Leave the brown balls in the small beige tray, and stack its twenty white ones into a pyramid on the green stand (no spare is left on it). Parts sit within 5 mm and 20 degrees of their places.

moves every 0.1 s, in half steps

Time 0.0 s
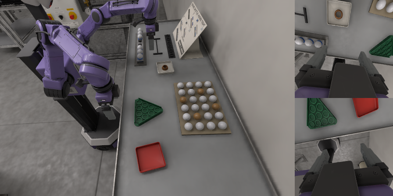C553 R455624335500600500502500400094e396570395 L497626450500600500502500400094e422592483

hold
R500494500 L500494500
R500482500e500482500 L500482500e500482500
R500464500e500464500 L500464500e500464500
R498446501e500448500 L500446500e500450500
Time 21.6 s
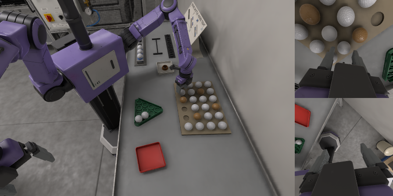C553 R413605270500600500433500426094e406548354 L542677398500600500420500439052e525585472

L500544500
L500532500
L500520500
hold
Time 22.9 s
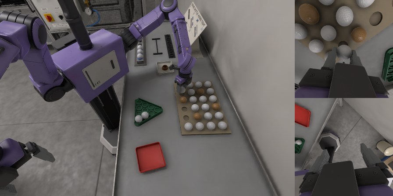C553 R414605270500600500433500426094e406548354 L541674397501600499420500439041e525585472

L427430464501504502500
L401456449501506502500
L385480441e491456439
L379496438500506500500e491460425
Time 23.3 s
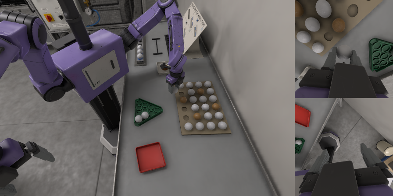C553 R413605270500600500433500426094e406548354 L526666389501600500419501441041e523577467

L374502437e490464417
L374504437498506501500e484464409
L372504438e479466402
L374506437499506503500e475470398
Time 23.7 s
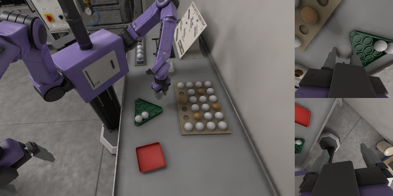C553 R414605270500600500433500426094e406548354 L508667380501600500417501444041e520571452

L374506437e469474394
L374508437499506503500e461478392
L379508438e457484397
L385508443498504501500e455490402
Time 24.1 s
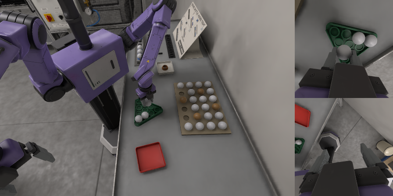C553 R414605270500600500433500426094e406548354 L486668369501600501416501446041e514566435

L405508452498504501500
L425506463
L455504476
L477502488499502503500
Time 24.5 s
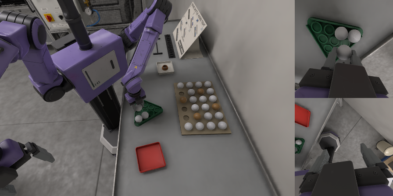C553 R413605270500600500433500426094e406548354 L474669363501600500415501447041e508565423

hold
hold
hold
hold
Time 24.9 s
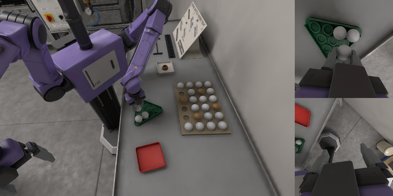C553 R414605270500600500433500426094e406548354 L474669363500600500415500448041e508566423

L497526499
L497552499
L497564499e499524463
L499556498e501522467
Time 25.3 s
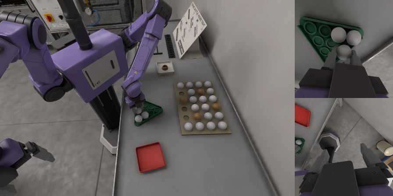C553 R413605270500600500433500426094e406548354 L473676363500600500415500448041e507568419

L500540500e501516478
L500524500e501510487
L501512502
L500506500499500498511
